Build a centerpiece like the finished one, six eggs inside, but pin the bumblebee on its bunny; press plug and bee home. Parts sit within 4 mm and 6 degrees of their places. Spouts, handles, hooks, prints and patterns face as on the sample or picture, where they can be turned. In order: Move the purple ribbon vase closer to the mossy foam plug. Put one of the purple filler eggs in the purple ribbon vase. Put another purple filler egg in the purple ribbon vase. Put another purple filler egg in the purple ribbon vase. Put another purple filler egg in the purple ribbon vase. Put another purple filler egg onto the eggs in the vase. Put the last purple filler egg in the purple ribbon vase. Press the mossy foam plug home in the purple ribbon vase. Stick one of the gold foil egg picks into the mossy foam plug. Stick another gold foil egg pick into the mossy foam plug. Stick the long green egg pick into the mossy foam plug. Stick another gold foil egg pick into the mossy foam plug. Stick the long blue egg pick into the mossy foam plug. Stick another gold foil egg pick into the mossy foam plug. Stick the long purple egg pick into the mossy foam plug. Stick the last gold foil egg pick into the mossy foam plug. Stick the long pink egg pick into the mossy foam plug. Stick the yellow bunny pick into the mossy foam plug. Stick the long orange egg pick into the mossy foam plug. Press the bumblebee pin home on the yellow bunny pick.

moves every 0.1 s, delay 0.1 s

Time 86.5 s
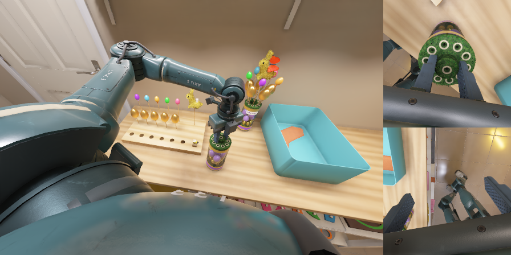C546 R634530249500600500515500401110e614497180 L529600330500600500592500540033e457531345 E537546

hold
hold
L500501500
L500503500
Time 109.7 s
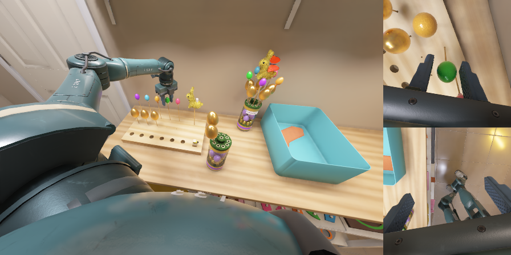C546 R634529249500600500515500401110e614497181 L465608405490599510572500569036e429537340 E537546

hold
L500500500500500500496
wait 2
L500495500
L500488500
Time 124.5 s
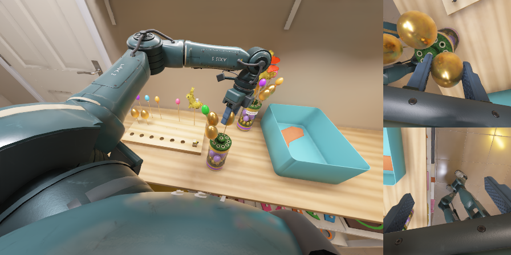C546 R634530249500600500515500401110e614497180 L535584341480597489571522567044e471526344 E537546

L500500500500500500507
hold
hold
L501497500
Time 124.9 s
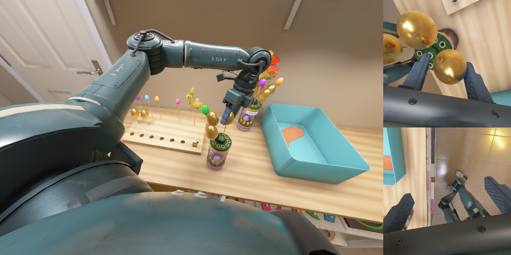C546 R634530249500600500515500401110e614497180 L534584341480597489571522567051e471526344 E537546

L502492501
L504483502
L505474503
L504473503500500500491
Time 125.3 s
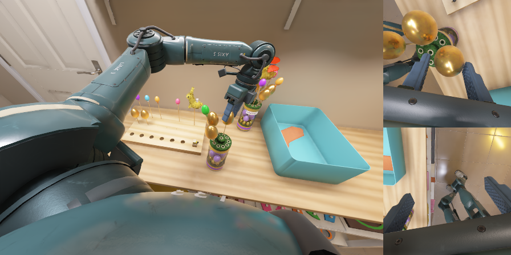C546 R634530249500600500515500401110e614497180 L536579341480597489571522567051e472524343 E537546

L501479504
L493484509501500499500
L482487516502500499500
L471489523502500499500
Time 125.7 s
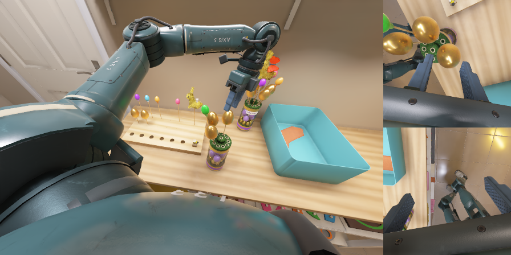C546 R634530249500600500515500401110e614497180 L534570344481598490571521567042e471520343 E537546

L462492528502500499500e464496502
L457496530503500499500e459498501
L455501530503500499500e459503500
L455506529503500499500e460506498
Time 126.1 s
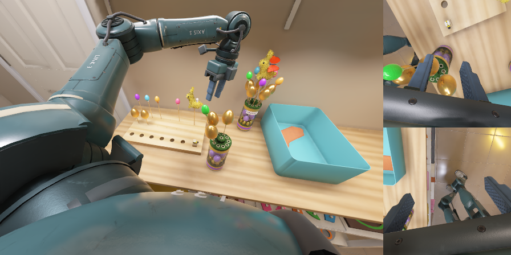C546 R634530249500600500515500401110e614497180 L518567356483598494572517568042e457519344 E537546

L454510529502500499500
L455513528502500499500
L455516527503500499500
L455518526503500499500
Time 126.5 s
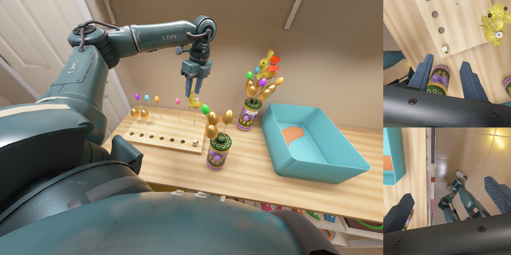C546 R634529249500600500515500401110e614497180 L498571368485599497572513568042e439522342 E537546

L456519526503500499500
L457520526503500499500
L456520526503500500500
L456519527503500499500e477507489
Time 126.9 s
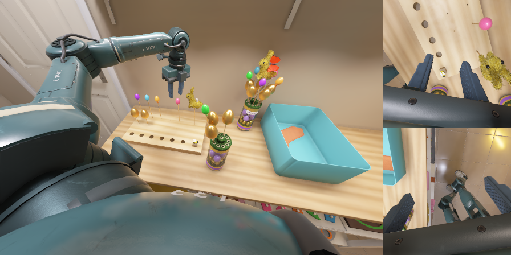C546 R634529249500600500515500401110e614497180 L479580380487599502572509569042e425528338 E537546

L456518527503500499500e480506490
L456516528503500499500e484505491
L457515529503500499500
L458513530503500499500
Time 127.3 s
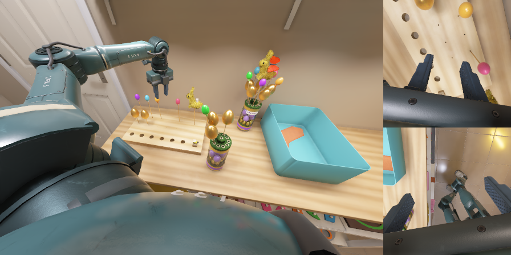C546 R634529249500600500515500401110e614497180 L460587392488599505572505569042e417531334 E537546

L457512531502500499500
L459512530502500499500
L465512527503500500500
L474511521
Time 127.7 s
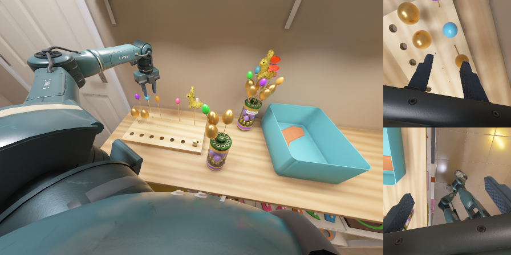C546 R634529249500600500515500401110e614497181 L442593404490599508572501569042e415533333 E537546

L484509513501500500500
L492507506
L498503502501500500500
hold
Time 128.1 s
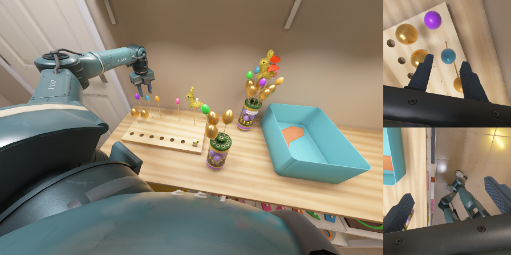C546 R634529249500600500515500401110e614497181 L435596409490599510572500569042e417534334 E537546

hold
hold
L499506501
L499512502
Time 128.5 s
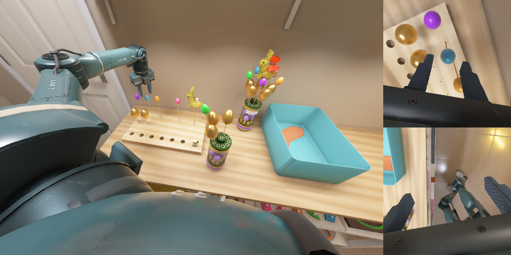C546 R634529249500600500515500401110e614497181 L436597410490599510572500569042e416534334 E537546

L498519503
L498523504
L498521503
L499515502
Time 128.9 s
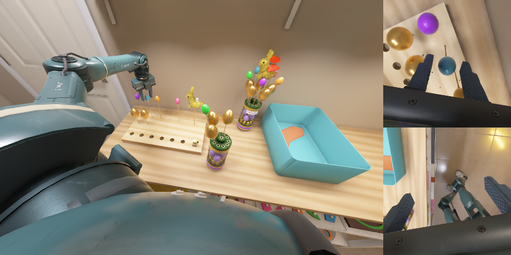C546 R634529249500600500515500401110e614497181 L435605411490599510572500569042e418536335 E537546

L499508501
hold
hold
L500500499500500500481
hold
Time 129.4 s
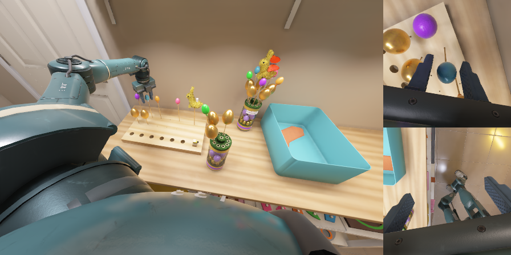C546 R634529249500600500515500401110e614497181 L434608411490599510572500569042e419538335 E537546

L500500500
hold
L500500500500500500496
hold
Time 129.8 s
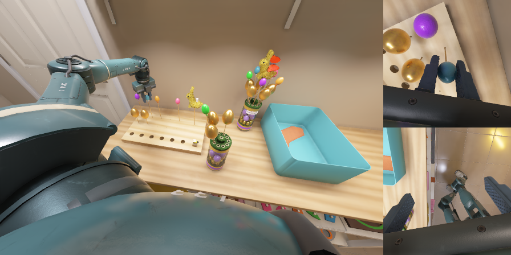C546 R634529249500600500515500401110e614497181 L434608411490599510572500569025e419538335 E537546

hold
L500494500
L501486500
L501477500
L501471499
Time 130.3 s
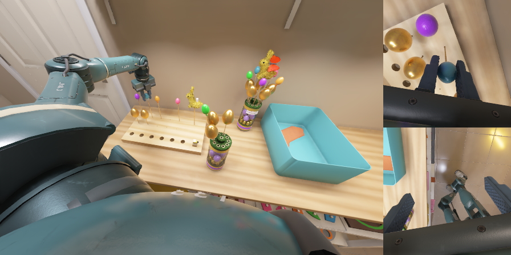C546 R634529249500600500515500401110e614497181 L435604411490599510572500569025e419537335 E537546

L503468494499500499500
L508467488498500499500
L518469481497500500500e494489496
L529471476497500500500
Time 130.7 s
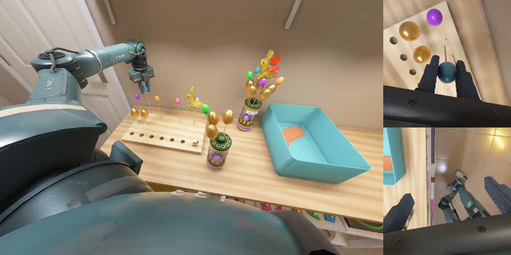C546 R634529249500600500515500401110e614497181 L437590407491599509572501569025e416534333 E537546

L538475475497500500500
L544478477497500499500
L548481480496500499500
L550483481496500499500
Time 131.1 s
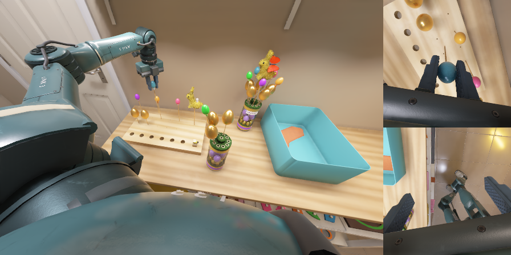C546 R634530249500600500515500401110e614497180 L454580397491599505572503569025e416531333 E537546

L551484482497500500500
L550485483497500500500e525489511
L551487483497500499500e528487511
L550488482497500499500
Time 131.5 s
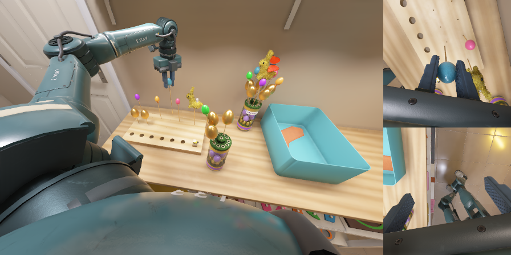C546 R634530249500600500515500401110e614497180 L476573390491600500572506569025e425527338 E537546

L550487480
L549487477498500499500
L547488474497500499500
L546488472497500499500
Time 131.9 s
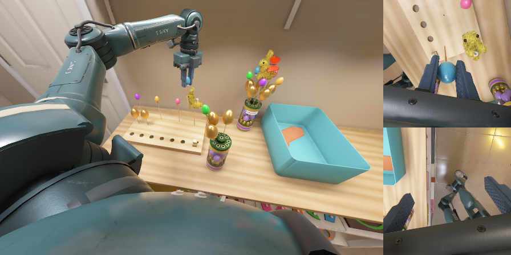C546 R634529249500600500515500401110e614497181 L497568380492600497572508569025e438522342 E537546

L544488468497500500500
L540489464497500500500
L537489460497500499500e521490500
L532489458497500499500
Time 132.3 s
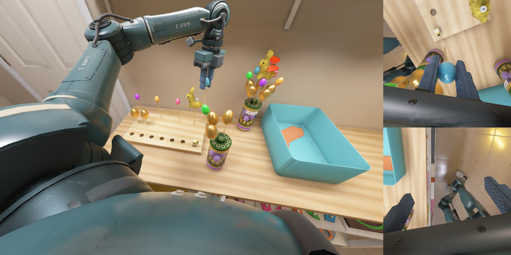C546 R634529249500600500515500401110e614497180 L515563366492599492572511568025e450520343 E537546

L526490459
L519492462498500499500
L513493467497500499500
L509494471
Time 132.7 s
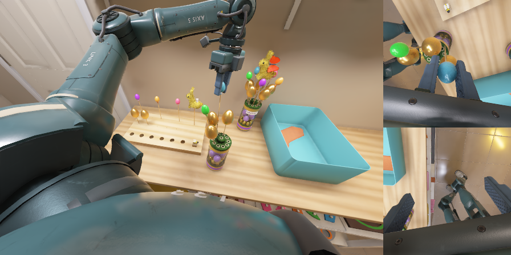C546 R634530249500600500515500401110e614497180 L526559349493599490572512568025e456516343 E537546

L506495476498500500500
L503496481
L500498492498500500500
L498499502
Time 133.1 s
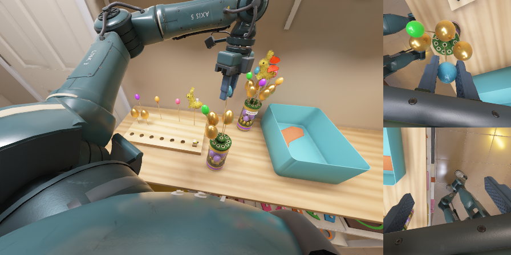C546 R634530249500600500515500401110e614497180 L528557339493599487573514568025e458515343 E537546

hold
L499500502
hold
hold
L500502505
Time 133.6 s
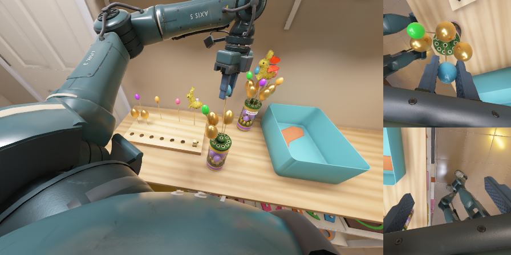C546 R634530249500600500515500401110e614497180 L527556340493599486572514567025e458515343 E537546

L499505509
L498508513
L498509516
L498510513501500499500
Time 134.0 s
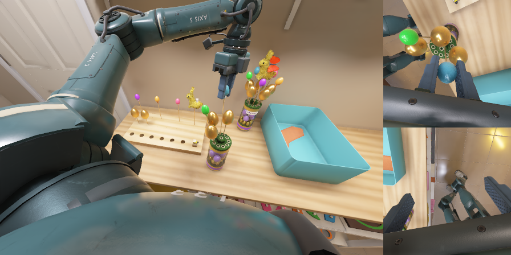C546 R634530249500600500515500401110e614497180 L527559345493599486572514567025e457516343 E537546

L499510507
L500510502
L501509500e500500500
L501512498
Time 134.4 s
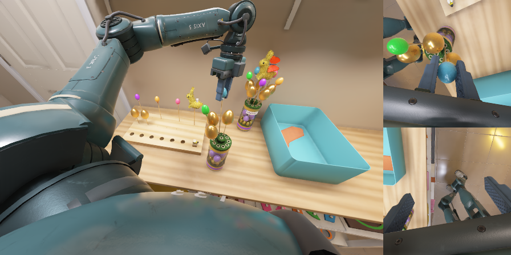C546 R634530249500600500515500401110e614497180 L527563347494599487573513568025e457519344 E537546

L500514496
L500514496
L500512497
hold
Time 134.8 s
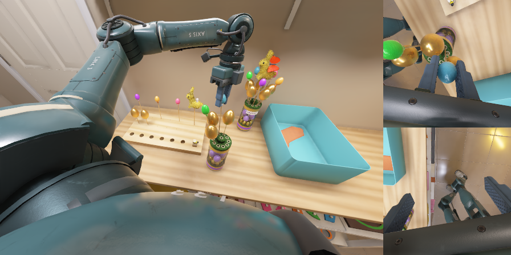C546 R634530249500600500515500401110e614497180 L527569346494599487573513568025e456520344 E537546

L500502499
hold
hold
L500501500500500501510
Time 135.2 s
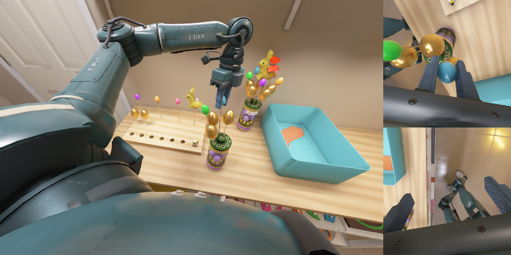C546 R634530249500600500515500401110e614497180 L527570346494599487573513568025e456521344 E537546

hold
L500500500500500500500
hold
L500498501
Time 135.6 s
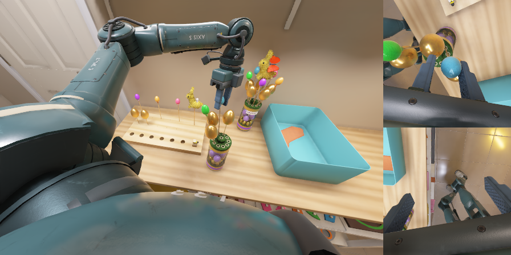C546 R634530249500600500515500401110e614497180 L527570345494599487572514568035e456521344 E537546

L501494501
L501487502
L502478503
L501473503500500500523
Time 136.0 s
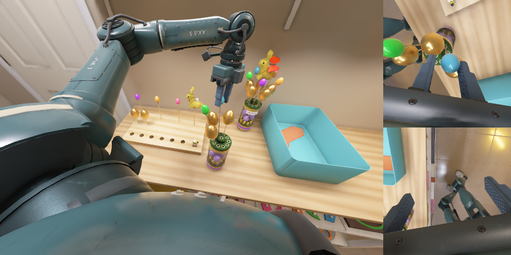C546 R634530249500600500515500401110e614497180 L527566346494599487572513568035e456520344 E537546

L497478505
L490486509
L478492515501500499500
L467496521502500499500
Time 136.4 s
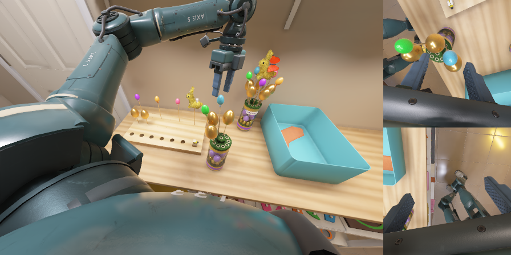C546 R634530249500600500515500401110e614497180 L524558349494599487573513568058e456517343 E537546

L458502525e465504497
L454508527501500500500e461507495
L453515526502500499500e461512494
L454521524502500499500e463515493
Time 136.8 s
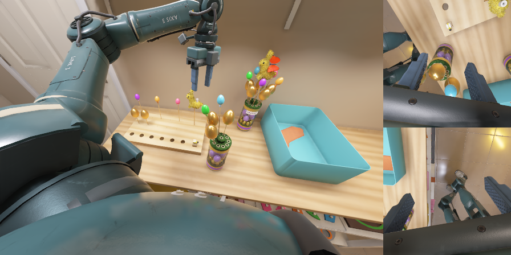C546 R634530249500600500515500401110e614497180 L506559360495599490573510568058e442519342 E537546

L455526523502500500500e465515491
L457529521502500500500
L458532519502500499500
L459533518
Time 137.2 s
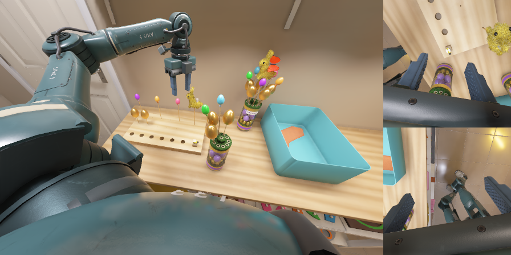C546 R634529249500600500515500401110e614497180 L487571370497600493573507568058e426525338 E537546

L459534517502500500500
L459535517502499500500
L458534517502500499500
L457533517502500499500
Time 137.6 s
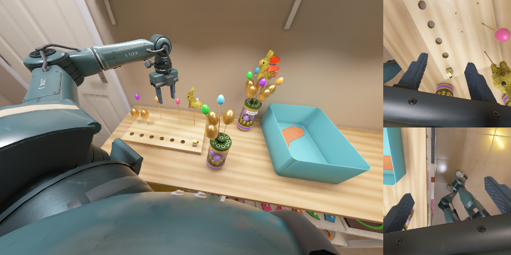C546 R634529249500600500515500401110e614497180 L469586377498600495572505569058e414532332 E537546

L457531517502500500500
L456528518502500500500
L455526519502500499500
L455525519502500499500
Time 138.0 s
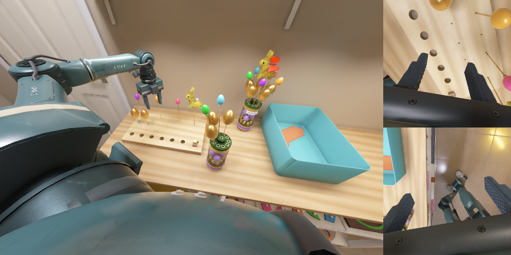C546 R634529249500600500515500401110e614497180 L450599385499600497573503569058e407536327 E537546

L459524518
L466522516502500500500
L477517511
L487511506
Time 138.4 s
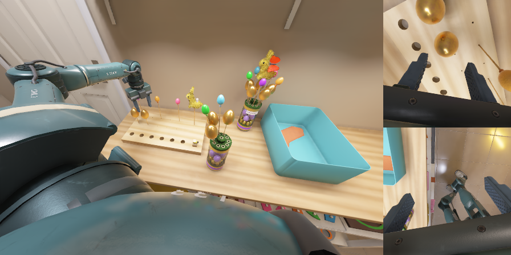C546 R634529249500600500515500401110e614497180 L434609392500600500573500569058e405538325 E537546

L495506503
hold
hold
hold
L500505500
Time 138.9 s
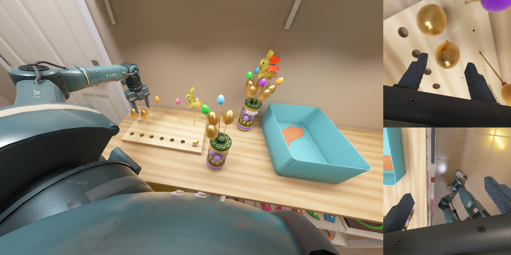C546 R634529249500600500515500401110e614497180 L431611393500600500573500569058e405538325 E537546

L500512500
L500520500
L500524500e505502505
L500522500e506500506
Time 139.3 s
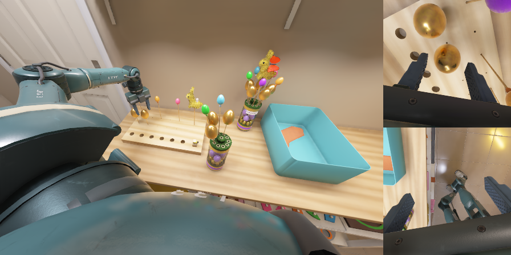C546 R634529249500600500515500401110e614497180 L432616393500600500573500569058e406539326 E537546

L501515501
L500508500
hold
L500500500
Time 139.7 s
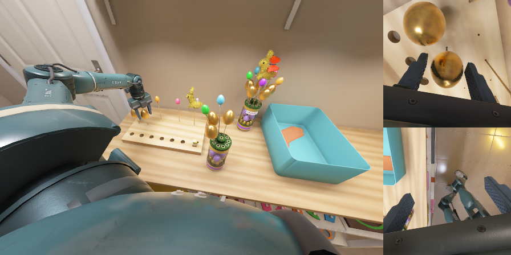C546 R634530249500600500515500401110e614497180 L432623393500600500573500569058e409539328 E537546

L501500500500500500483
hold
L500500500
hold
